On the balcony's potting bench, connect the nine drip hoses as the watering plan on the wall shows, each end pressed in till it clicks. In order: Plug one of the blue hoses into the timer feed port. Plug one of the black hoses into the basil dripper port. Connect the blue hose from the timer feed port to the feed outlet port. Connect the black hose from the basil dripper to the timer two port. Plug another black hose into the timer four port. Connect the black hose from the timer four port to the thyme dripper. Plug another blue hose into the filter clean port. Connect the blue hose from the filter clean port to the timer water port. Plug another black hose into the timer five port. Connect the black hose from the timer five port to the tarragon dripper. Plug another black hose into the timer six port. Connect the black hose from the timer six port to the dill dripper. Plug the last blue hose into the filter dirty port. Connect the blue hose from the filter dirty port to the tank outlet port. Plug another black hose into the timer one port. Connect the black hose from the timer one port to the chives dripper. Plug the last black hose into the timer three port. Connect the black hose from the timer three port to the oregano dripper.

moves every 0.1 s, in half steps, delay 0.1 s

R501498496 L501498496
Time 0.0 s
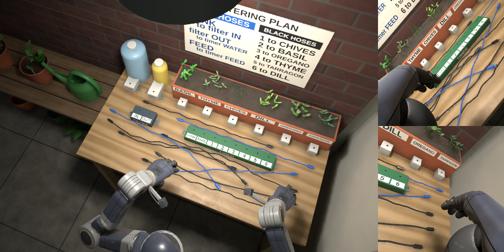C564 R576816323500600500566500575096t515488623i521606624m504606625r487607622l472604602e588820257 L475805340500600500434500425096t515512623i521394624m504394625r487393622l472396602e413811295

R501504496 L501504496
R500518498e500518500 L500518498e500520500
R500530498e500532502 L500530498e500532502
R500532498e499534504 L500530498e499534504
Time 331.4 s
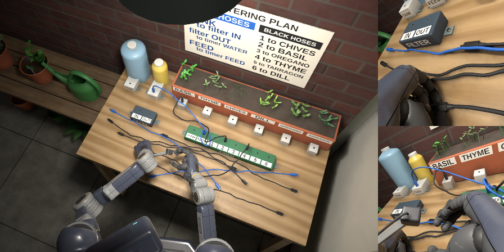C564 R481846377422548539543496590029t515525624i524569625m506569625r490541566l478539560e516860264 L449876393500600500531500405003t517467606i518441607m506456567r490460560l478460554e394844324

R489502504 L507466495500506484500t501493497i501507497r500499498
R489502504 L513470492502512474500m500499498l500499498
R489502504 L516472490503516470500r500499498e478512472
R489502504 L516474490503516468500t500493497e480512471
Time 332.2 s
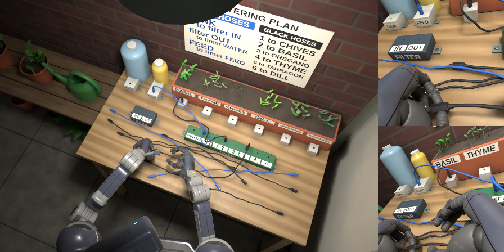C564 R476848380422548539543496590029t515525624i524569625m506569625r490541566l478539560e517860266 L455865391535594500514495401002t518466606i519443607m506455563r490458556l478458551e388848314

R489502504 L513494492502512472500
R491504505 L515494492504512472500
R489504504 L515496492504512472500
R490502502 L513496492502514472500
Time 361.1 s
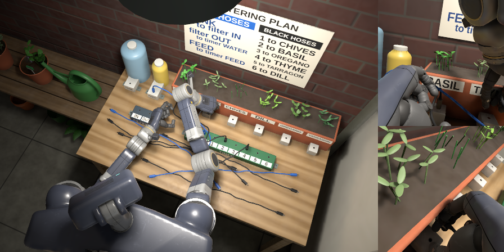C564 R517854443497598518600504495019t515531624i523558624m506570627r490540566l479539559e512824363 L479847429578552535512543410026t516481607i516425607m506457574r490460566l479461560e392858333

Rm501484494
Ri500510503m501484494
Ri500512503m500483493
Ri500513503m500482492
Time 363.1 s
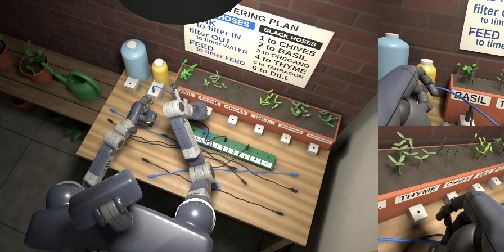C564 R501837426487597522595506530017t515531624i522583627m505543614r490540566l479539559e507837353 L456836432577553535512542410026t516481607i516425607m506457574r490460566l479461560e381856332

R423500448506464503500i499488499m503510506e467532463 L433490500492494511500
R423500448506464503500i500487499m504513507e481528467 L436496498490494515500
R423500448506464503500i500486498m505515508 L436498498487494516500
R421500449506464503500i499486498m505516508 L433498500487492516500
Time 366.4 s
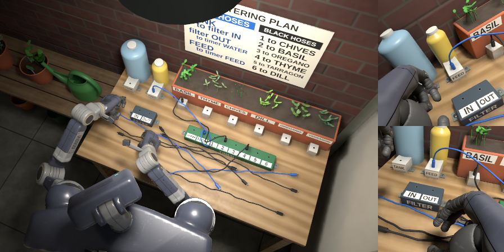C564 R446846398453584527548499588028t515525624i524568625m507568625r490540566l479539559e500857319 L425834428522598505453515413013t517473606i518435607m506456574r490459566l478461560e356830357

R545496511512512516500 L568494492500534512500i500502500m500500499r500500499l500500499e521464550
R547500511510512516500 L570494490500534510500t501499501i500498501m500500501r500500501l500500501e525464548
R545500513509510518500 L570498490502536510500
R545502513510510516500 L568504490502536510500
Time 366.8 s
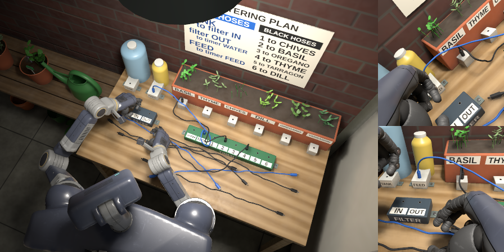C564 R455845401446576536555499584028t515525624i524568625m507568625r490540566l479539559e502859312 L438834427514599501433510426010t517472606i518437607m506456573r490460565l479461559e360824366

R545502511512512516500 L568522490502534510500
R545502511511512518500 L566542492502534510500
R545500513509512518500 L560564491502532510500
R543500513510510516500 L550584491501526508500e534516505
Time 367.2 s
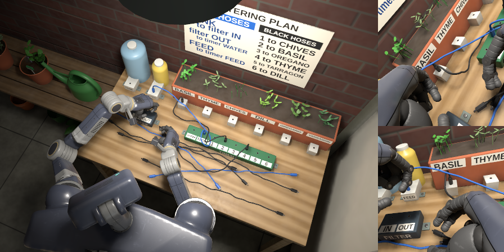C564 R464846405440565546562501579028t515525624i524568625m507568625r490540566l479539559e503860302 L453839426506600500415505448010t518471607i518435608m506456574r490460566l479461560e369821373

R541502512510510516500 L535594493501518506500e525524496
R537502510508510513500 L523592495502512502500e520532487
R529502508506508511500 L515580496502508500500e515530484
R521502505505506509500 L505564497
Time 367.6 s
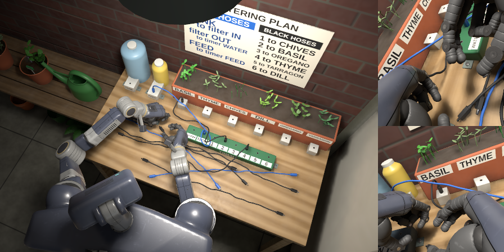C564 R473845409437555555567503574028t515525624i524568625m507568625r490540566l479539559e503860296 L461859425500600500408500462010t518471607i518435608m506456574r490460566l479461560e375826373

R512500502503504505500 L500538498
R504498499 L498514498
L500500498
hold
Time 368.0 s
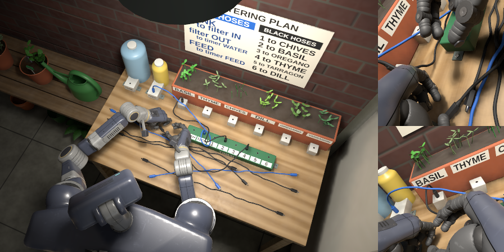C564 R476846410437551558569505572028t515525624i524568625m507568625r490540566l479539559e502860294 L462868425500600500407500463010t518471607i518435608m506456574r490460566l479461560e376830370

hold
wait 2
R498498498 L498496500
hold
hold
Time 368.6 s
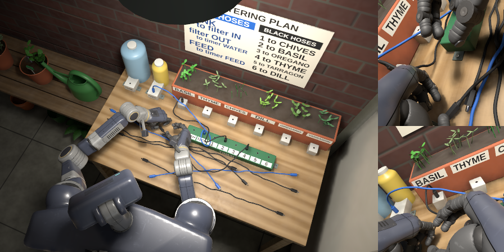C564 R476846410437551558570505572028t515525624i524568625m507568625r490540566l479539559e502860294 L462868425500600500407501463010t518471607i518435608m506456574r490460566l479461560e376830370

hold
L500512498
L500524498498500502500
L501528496
L501524496
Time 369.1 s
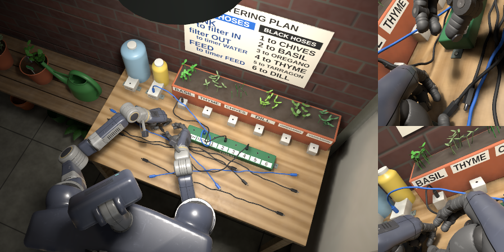C564 R476846410437551558569505572028t515525624i524568625m507568625r490540566l479539559e502860294 L462871425500600499407500463010t518471607i518435608m506456574r490460566l479461560e377830370

L501522496
L500518498
L498510498
hold
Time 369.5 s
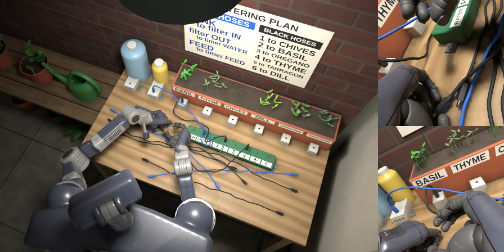C564 R476845410437551558569505572028t515525624i524568625m507568625r490540566l479539559e502860294 L462876425500600499407500463010t518471607i518435607m506456574r490460566l479461560e378832369

hold
Lt500496500i500504501
Lt500495500
Li500505500
Li501505500
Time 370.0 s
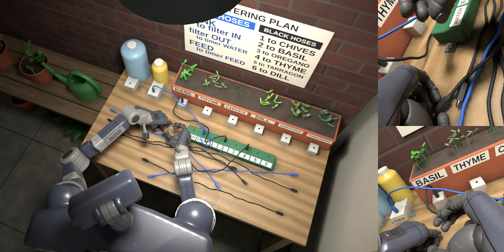C564 R476846410437551558569505572028t515525624i524568625m507568625r490540566l479539559e502860294 L462876425500600499407500463006t518468607i518438608m506456574r490460566l479461560e378833369

Lt500501500i500502500
Lt500501499i500501499r500500499
Lt500499498i500502499m500500497r500500497l500500497
Ll501500497
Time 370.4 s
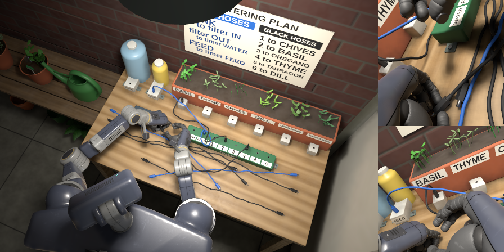C564 R476846410437551558569505572028t515525624i524568625m507568625r490540566l479539559e502860294 L462876425500600499407500463005t518467607i518440607m506456574r490460566l479461560e378833369

Lt500497499i500503500m500500497r500500497
Lm500500497r500500497l501499498
Lt500497499m500500497l500500498
Li500503499m500500497r500500497l500500498
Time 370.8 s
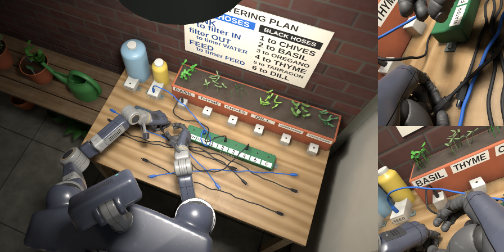C564 R476846410437551558569505572028t515525624i524568625m507568625r490540566l479539559e502860294 L462876425500600499407500463003t518466606i518441607m506456570r490460562l479460556e378833369

R498500500 L500498498t501496499i501504499m500500497r500500497l500500498
R493502503 L500482498496498497500t501494498i501506498m500500497l500499498
R491504509 L500466498491496495500m500500497r500499498l500499498
R488504510 L500460500481494489500t501493497i501506498m500500497r500499498l500499498
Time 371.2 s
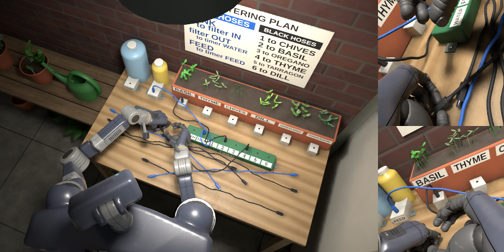C564 R476846410437551558569505572028t515525624i524568625m507568625r490540566l479539559e503860295 L462875425501600498407500462002t518466606i519442607m507456566r490460559l479460553e378832369

R489504508 L500462500472490486500m500499498
R489504508 L500470500470488483500r500499499l500499499
R488504510 L498478500472488484500i501506497m500499499l500499499
R488504510 L498484498472488486500e501496504
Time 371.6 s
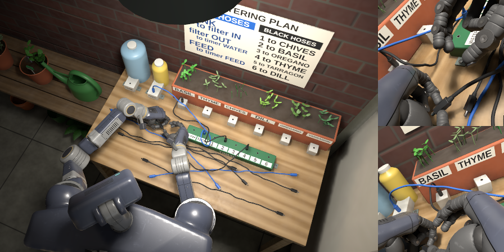C564 R473847413437551558569505572028t515525624i524568625m507568625r490540566l479539559e503860298 L462867424513597478411502455002t518465606i519443607m506455563r490459557l478459551e379831371

R489504508 L498490498474490486500r499499499
R489504508 L498492500474490486500
R489504508 L500494498474490486500
R489504508 L500494498476490486500
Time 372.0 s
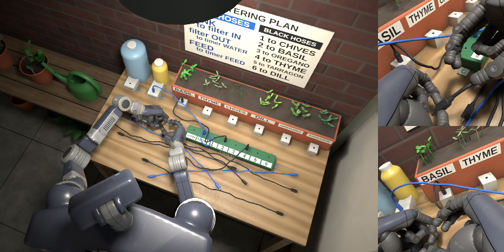C564 R470848415437551558570505572028t515525624i524568625m507568625r490540566l479539559e503860300 L462864424525589462415502448002t518465606i519443607m506455563r490458556l478458551e379831371

R488504510 L500494498476490486500
R490504511502500500500 L500494498477490488500
R491504509 L498496498481492489500
hold
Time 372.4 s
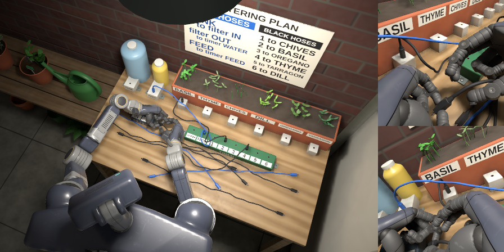C564 R468849418437551558569504572028t515525624i524568625m507568625r490540566l479539559e503860302 L463863423537578449419500441002t518465606i519443607m506455563r490458556l478458551e381832370

hold
L500498498500500500500
hold
R500500498
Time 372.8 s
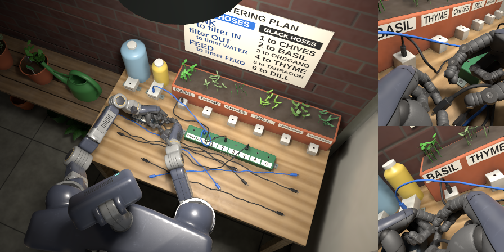C564 R467850419436550558569504572028t515525624i524568625m507568625r490540566l479539559e503860303 L463862423540574446420500440002t518465606i519443607m506455563r490458556l478458551e381833370

hold
R500500498
R502500498
hold
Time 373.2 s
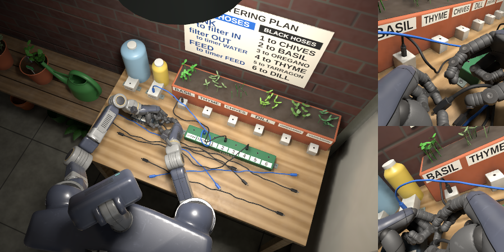C564 R467850419436550558569504572028t515525624i524568625m507568625r490540566l479539559e503860303 L463863423540574446420500440002t518465606i519443607m506455563r490458556l478458551e381832370

R500500498
hold
hold
hold
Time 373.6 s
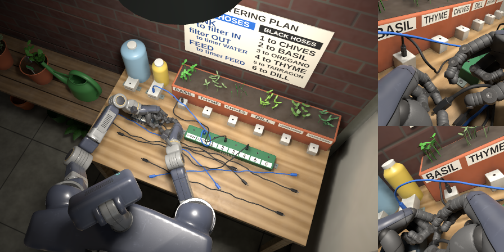C564 R467850419436550558569504572028t515525624i524568625m507568625r490540566l479539559e503860303 L463862423540574446420500440002t518465606i519443607m506455563r490458556l478458551e381832370

R496510501497500495500t500501500i500499500
R491520505495502491500t500506499i500497499m500498499r500500499l500500499
R489522506496502489500t500501500i500499500m499500500r500499500l500499500
R489520504495502491500t500505500i500498500m500498500r500500499l500500499
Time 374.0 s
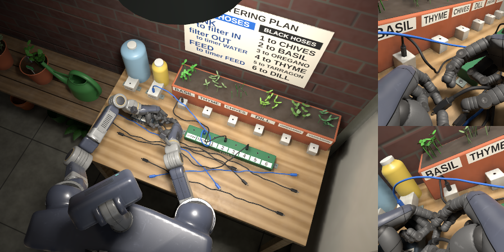C564 R466852419439554558570503571026t515527624i524567625m507568625r490540566l479539559e503860304 L463862423540574446420500440002t518465606i519443607m506455563r490458556l478458551e381832370

R494510501t501508498i499497499m500496499r500500497l500500498
R498502500500500498500t500501500i500498500m500498500r500500501l500500501
Rt500500501r500500501l500500501
Rt500503500i500498500m500499500r500501500l501500500
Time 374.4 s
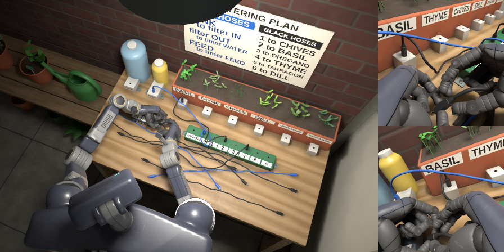C564 R465856420441557557571502571016t516533623i523564624m506565624r490540564l478539558e503860306 L463863423540574446420500440002t518465606i519443607m506455563r490458556l478458551e381832370

Rt500499500i500501500m500500501r500500501l501500500
Rt500497501i500501501r500500501l500500501
Rt499495501i500501501l500500501
hold
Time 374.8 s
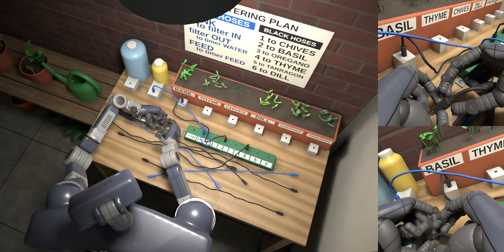C564 R465855420441557557571501571020t515530624i524565626m506565625r490540566l479539559e503860306 L463863423540574446420500440002t518465606i519443607m506455563r490458556l478458551e381832370

Rt500504500i500495500m500496500
Rt500506500i500494500m500495500
Ri500494500m500495500
Rt500505500i500493500m500494500
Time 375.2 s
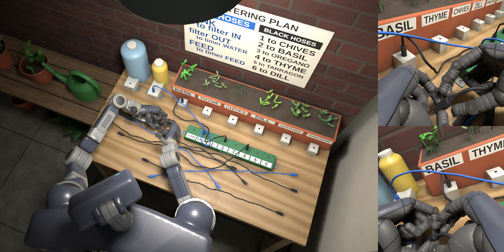C564 R465855420441557557571501571015t515532625i524561626m506562626r490540566l479539560e503860306 L463863423540574446420500440002t518465606i519443607m506455563r490458556l478458551e381832370

Rt500505500i500493500m500494500
Rt500505500i500493500m500494500
Rt500502499i500497499m500498499
Rt500508498i499494498m500495498r500500498l500500499
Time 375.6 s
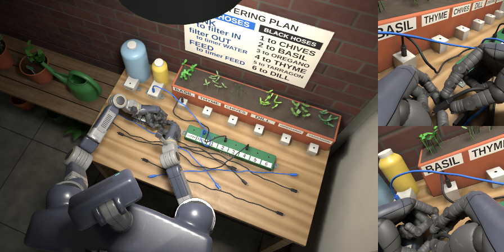C564 R465855420441557557571501571005t515536625i524554627m506556626r490540566l479539560e503860306 L463863423540574447420500440002t518465606i519443607m506455563r490458556l478458551e381832370

Rt501510497i499494497m500494497r500500497l500500497 L503498496
Rl501500497
Rr500500497
Rr500500497l501501498
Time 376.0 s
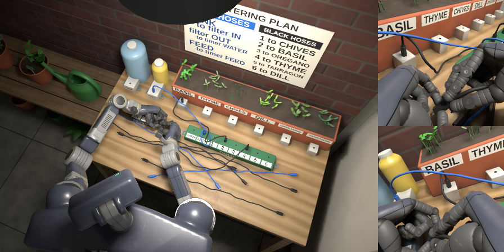C564 R465855420442557557571501571000t515536625i523549625m507555625r490540564l479539557e503860306 L463863423540574447420500440002t517466606i519443607m506455563r490458556l478458551e381833370

Rt501510497l500500498
Rr500500497l500500498 Lt503492496i501505498r500499500
hold
hold
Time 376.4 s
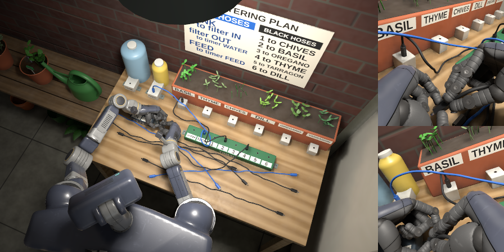C564 R465855420442557557571501571000t515537625i523548625m507555625r490540560l479539554e503860306 L463863423540574446420500440002t518466606i519443607m506455563r490457556l478458551e381833370

Rt501509498r499501499l500501499 Lt501495498i500503499
Rm499496499 Lt500499500i500501500
Rt501508498r500502500 Lt500501500i500499500
Rr500501500 Lt500502500i500498500
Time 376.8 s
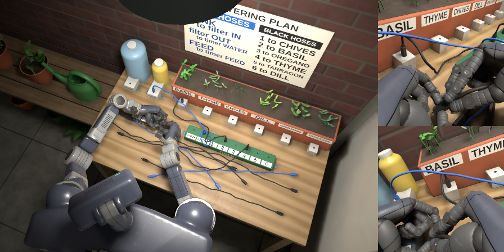C564 R465855420442557557571501571000t515537625i523548625m506555626r490541559l479540553e503860306 L463863423540574446420500440003t517466607i519443608m506455563r490457556l478458551e381833370

Rl500500501 Lt501504501i500497500
Rm500495498r500500501 Lt500505501i499494500m500500501r500501501l500500501
Lt499514499i498486500m500501505r500502504l500502504
Lt499513501i498486500m500501506r500500504l500501503
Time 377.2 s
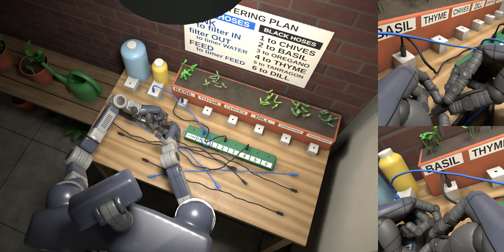C564 R465856420441557557571501571000t514537625i523547624m506554626r490542560l478540554e503860306 L463862423540574446420500440010t517471607i518437608m506455563r490458557l478458551e381833370

Lt499509501m500500506r500501503l501502505
Lt499502500m500500506r500503504l500500503
Rl501500501 Lm500501505r500502504l500500503
Lr500501503l501500502
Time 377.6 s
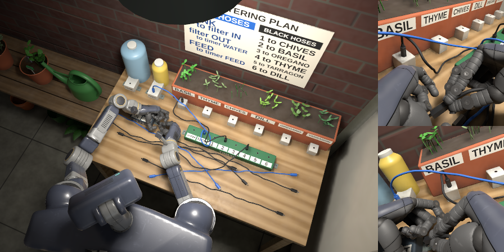C564 R465855420441557557571501571000t515538625i523546624m506554626r490542560l478540554e503860306 L463862423540574446420500440027t516482608i516425608m506456572r490460562l478460557e381833370

Lt500500499m500500502r500500502
Lr500500502
L498496500l500500501
R500498498 L493492507r500499501
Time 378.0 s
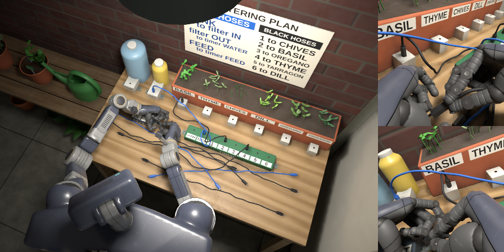C564 R465855420441557557571501571000t515538625i523546624m506554626r490542560l479540555e503860306 L463862423540574446420500440026t516482606i516425608m506456574r490461565l479460558e381833370

R500494498 L487484516l500501501
R502490498 L485478522
R509480497498500500500 L485472522504498501500
R523456497498502500500 L491464517508494501500
